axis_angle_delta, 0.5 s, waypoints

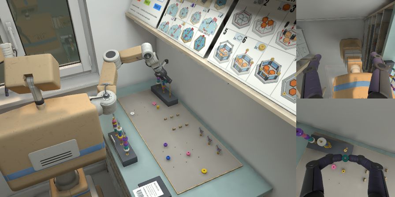R 285 -750 190, 14 -49 -86, -96 -28 0, 11, tips 0 -15 130, 0 13 130. L 398 98 320, 0 0 -100, 0 -100 0, 126, tips 0 75 146, 0 -74 147. Base. Camera -953 -87 1001, 77 -32 -56, -42 -91 -5

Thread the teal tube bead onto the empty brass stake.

right position: 0.2 -2.8 -0.6; rotation: -0.50 -0.25 -0.83 0.2; gripper: 0.0; thumb: 0.0 0.3 -0.2; index: 0.0 -0.7 -0.4
left position: 0.0 -0.1 0.0
base: 0.0 0.0 0.0
